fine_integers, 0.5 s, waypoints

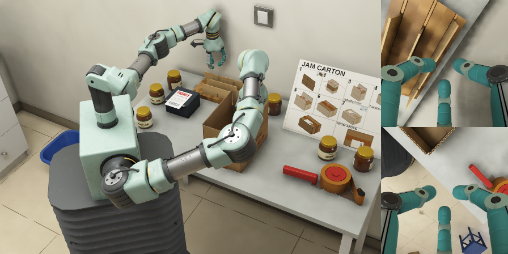R 509 18 315, 5 9 -99, 91 -41 0, 26, tips 0 -21 146, 18 11 146, -18 10 147. L 501 650 126, 3 4 -100, -33 94 3, 27, tips 0 21 147, 19 -11 146, -19 -11 147. Base. Camera 153 -1205 1380, 8 75 -65, 98 -17 -7
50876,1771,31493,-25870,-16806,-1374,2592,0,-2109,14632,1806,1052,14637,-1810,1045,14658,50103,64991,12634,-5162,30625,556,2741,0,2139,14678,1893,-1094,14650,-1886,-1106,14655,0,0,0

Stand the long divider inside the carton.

50881,1854,31483,-25944,-16717,-1306,2642,0,-2114,14631,1842,1089,14640,-1848,1082,14659,50300,64957,6434,-5166,30618,544,1465,0,1467,14650,1323,-719,14685,-1316,-731,14691,0,10,-1
